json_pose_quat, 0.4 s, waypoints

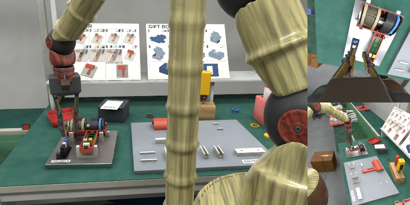R 402 568 110, 0 0 -100, 48 -88 0, 25. Base. Camera -377 196 475, 94 11 -32, 12 -99 1
{"arm": {"position": [0.402, 0.568, 0.110], "rotation": [0.002, -0.969, -0.247, 0.000], "gripper": 0.025}, "base": [0.000, 0.000, 0.000]}

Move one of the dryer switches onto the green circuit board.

{"arm": {"position": [0.399, 0.581, 0.103], "rotation": [0.004, -0.996, -0.094, 0.002]}}
